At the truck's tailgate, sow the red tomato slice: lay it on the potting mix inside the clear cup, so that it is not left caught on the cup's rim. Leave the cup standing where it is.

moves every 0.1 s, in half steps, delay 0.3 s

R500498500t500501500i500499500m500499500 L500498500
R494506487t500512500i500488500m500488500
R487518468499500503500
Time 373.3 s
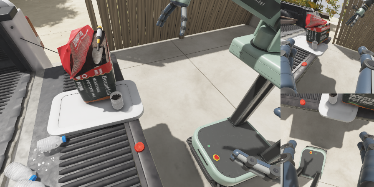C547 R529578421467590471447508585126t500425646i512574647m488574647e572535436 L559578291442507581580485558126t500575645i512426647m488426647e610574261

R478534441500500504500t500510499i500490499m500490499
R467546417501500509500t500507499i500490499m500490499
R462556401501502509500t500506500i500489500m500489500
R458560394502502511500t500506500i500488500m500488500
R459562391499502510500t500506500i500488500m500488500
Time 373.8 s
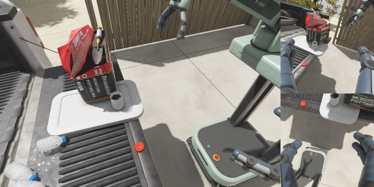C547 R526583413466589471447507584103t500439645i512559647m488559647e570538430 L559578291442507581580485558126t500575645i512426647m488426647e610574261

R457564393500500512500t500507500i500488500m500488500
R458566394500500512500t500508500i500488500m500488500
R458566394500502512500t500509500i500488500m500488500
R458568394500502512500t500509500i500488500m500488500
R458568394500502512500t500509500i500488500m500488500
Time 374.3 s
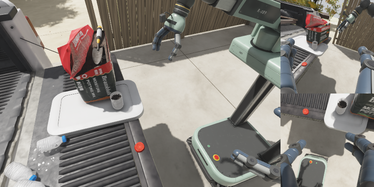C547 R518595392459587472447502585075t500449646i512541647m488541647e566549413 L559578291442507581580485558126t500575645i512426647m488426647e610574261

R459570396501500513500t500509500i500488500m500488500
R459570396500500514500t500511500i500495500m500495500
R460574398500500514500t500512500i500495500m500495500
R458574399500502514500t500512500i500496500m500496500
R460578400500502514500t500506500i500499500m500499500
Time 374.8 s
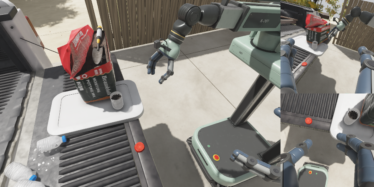C547 R508611369451583473448497586043t500465646i512525647m488525647e562562396 L559578290442507581580485558126t500575645i512426647m488426647e610574261

R459578403500502514500t500508498i500492498m500492498
R460582405501502516500t500505500i500499500m500499500
R459584408501502516500t500508498i500494499m500494499
R460588409501502516500t500514495i500490497m500490497
R461590414502502518500t500500501i500502501m500502501
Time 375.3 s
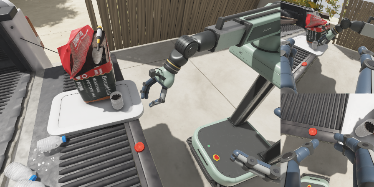C547 R501625351444579474450492586025t500476645i512519646m488519646e557577378 L559578290442507581580485558126t500575645i512426647m488426647e610574261

R464592419500502519500
R465590428500502519500t500493503
R469586439500500519500
R474582450502500518500
R479574462501500516500i500501500m500501500
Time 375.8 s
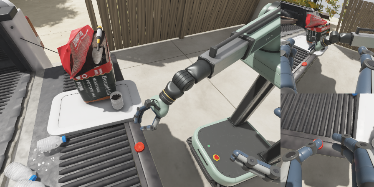C547 R492643334434572476453486587024t500479645i512520647m488520647e553596362 L559578290442507581580485558126t500575645i512426647m488426647e610574261

R482566471500502512500
R487556480500500507500
R490546487500500504500
R491536494
R493526497
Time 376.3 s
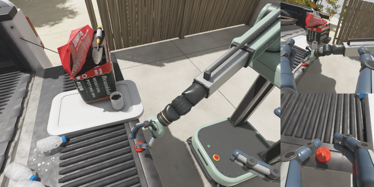C547 R488658325428565477455481587026t500478646i512521647m488521647e551612354 L559578290442507581580485558126t500575645i512426647m488426647e610574261

R496516500
R498508501
hold
hold
hold
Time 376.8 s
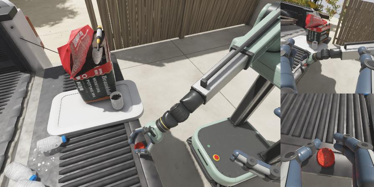C547 R487664325427564477455480587026t500478646i512521647m488521647e550617353 L559578290442507581580485558126t500575645i512426647m488426647e610574260

hold
hold
R498496501
hold
R499496503
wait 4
R498502501
R497508502
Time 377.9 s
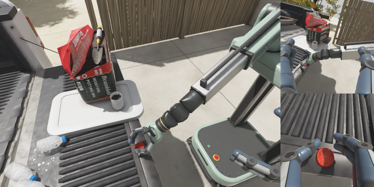C547 R486664325427564477455480587026t500478646i512521647m488521647e550617353 L559578290442507581580485558126t500575645i512426647m488426647e610574261

R495512503
R495514503
R497514502
R498514501
R500514500
R501514502
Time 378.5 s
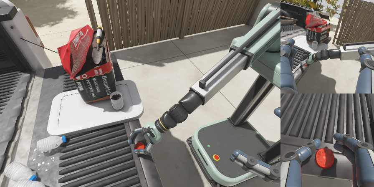C547 R486666325427564477455480587026t500478646i512521647m488521647e549619353 L559578290442507581580485558126t500575645i512426647m488426647e610574261

R501514502
R501514502
R500512500
R500512500
R501498502
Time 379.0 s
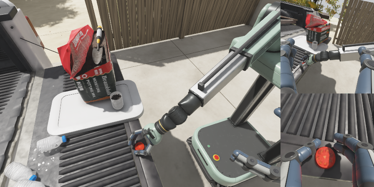C547 R486669325427564477455480587026t500478646i512521647m488521647e549621353 L559578290442507581580485558126t500575645i512426647m488426647e610574260

hold
hold
Rt500498501
hold
hold
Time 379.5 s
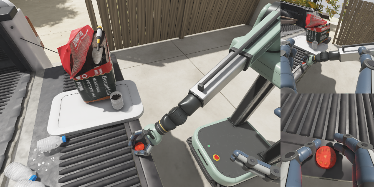C547 R486669325427564477455480587026t500478646i512521647m488521647e549622353 L559578290442507581580485558126t500575645i512426647m488426647e610574260

R515498505
R531496509t500499500
R546496514
R548496517
R539498514
R527496509t500501500
R514488503511490503500
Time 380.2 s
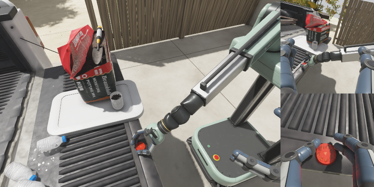C547 R490669327427564477455480587027t500477646i512521647m488521647e555621355 L559578290442507581580485558126t500575645i512426647m488426647e610574260

R508478502523480507500
R511474503532472511500
R520476506536468513500
R529482508538466512500
R535490511538466512500
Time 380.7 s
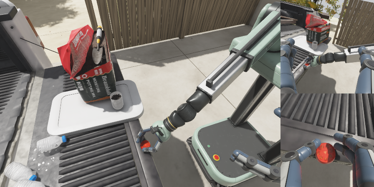C547 R495667328427564477450473582026t500478646i512521647m488521647e559619356 L559578290442507581580485558126t500575645i512426647m488426647e610574260

R538498512538466512500
R538506512538468512500
R533510512538468512500
R531516512538466512500
R523520511538466512500
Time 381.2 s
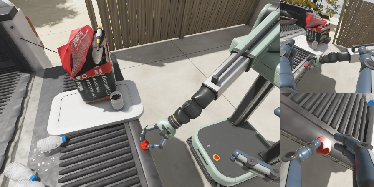C547 R501665330427564477437450559026t500478646i512521647m488521647e565617359 L559578290442507581580485558126t500575645i512426647m488426647e610574260

R517524508538466512500
R508524505538466512500
R498524501538466512500
R490518499538466512500
R486512500538468512500
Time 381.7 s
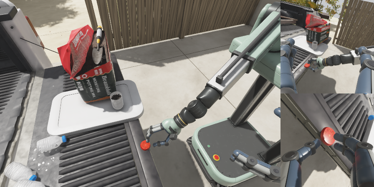C547 R506669332427564477432432528026t500478646i512521647m488521647e569621361 L559578290442507581580485558126t500575645i512426647m488426647e610574260

R482506497538468512500
R482504497537470510500
R486500497526476508500
R493498500515486505500
hold
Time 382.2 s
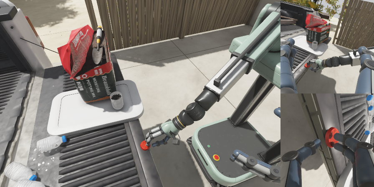C547 R504672331427564477436424493026t500478646i512521647m488521647e567623360 L559578290442507581580485558126t500575645i512426647m488426647e610574261

hold
hold
Rt500506500i500494500m500494500
hold
Rt500506500i500494500m500494500
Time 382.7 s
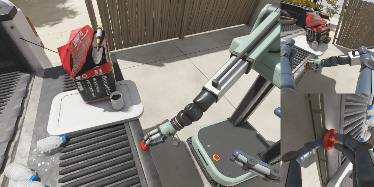C547 R503672331427564477439423481026t500478646i512521647m488521647e566623360 L559578290442507581580485558126t500575645i512426647m488426647e610574261

Rt500506500i500494500m500494500
Rt500506500i500494500m500494500
Rt500502499i500498499m500498499
Rt500504498i500496498m500496498
R498500501t500507496i500494497m500494497
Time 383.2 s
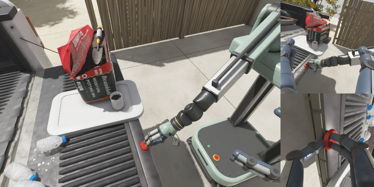C547 R503672331427564477439423481012t500485646i512514648m488514648e566623360 L559578290442507581580485558126t500575645i512426647m488426647e610574260

Rt500509496i500493497m500493497
R500496500
R501492502i500493497
R501486502m500493498
R501480502
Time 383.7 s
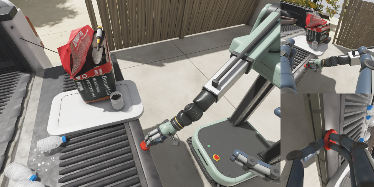C547 R503672331427564477439423481009t500487645i512513646m488513646e566623360 L559578290442507581580485558126t500575645i512426647m488426647e610574260

R500476500
R498472501
R497470499
R496470500
R496478500
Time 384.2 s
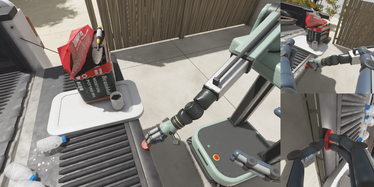C547 R503668331427564477439423481004t500490644i512511645m488511646e566620360 L559578290442507581580485558126t500575645i512426647m488426647e610574260

hold
hold
R500498500
hold
hold
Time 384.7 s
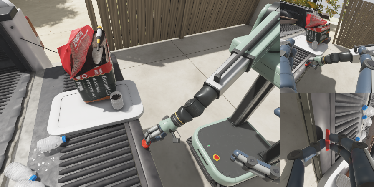C547 R502665331427564477439423481004t500490644i512511645m488511646e565617360 L559578290442507581580485558126t500575645i512426647m488426647e610574260

R494474509501500497500
R485448521501502494500
R470418542504504491500
R459404559505504485500t500504499i500495499m500494497
R448400575506504482500
R439406587505504481500
R432416596505504481500
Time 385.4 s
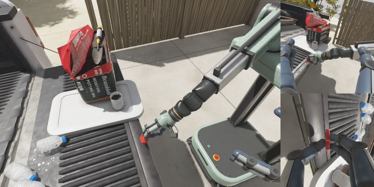C547 R498653337430569479434427481004t500490644i512511646m488510646e561607363 L559578290442507581580485558126t500575645i512426647m488426647e610574261

R429426602505504481500
R425438607505504481500
R423446611506504480500
R420456613506504480500
R420466613506504480500
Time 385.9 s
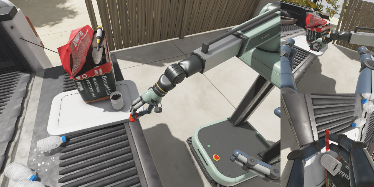C547 R486639355439577483425436480003t500490644i512511646m488510645e545589376 L559578290442507581580485558126t500575645i512426647m488426647e610574261

R423480611506506480500
R428490604505506481500
R440500589504504483500
R453506569503502489500
R471506544
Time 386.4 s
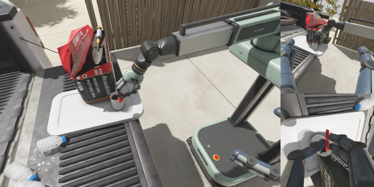C547 R470633377450586488417449480003t500490644i512511646m488510645e525580391 L559578290442507581580485558126t500575645i512426647m488426647e610574261

hold
Ri500494498
hold
hold
hold
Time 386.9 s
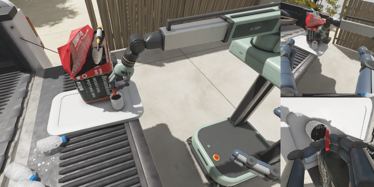C547 R464634386454588490414453480003t500490644i512510646m488510645e516580398 L559578290442507581580485558126t500575645i512426647m488426647e610574261

R494508499
R489520497
R486532497
R487538498
R492536498
R496532500
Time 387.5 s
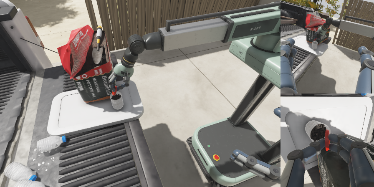C547 R463637386454588490414453480003t500490644i512510646m488510645e515582397 L559578290442507581580485558126t500575645i512426647m488426647e610574261

R498524501
R500518500
R500510500
hold
hold
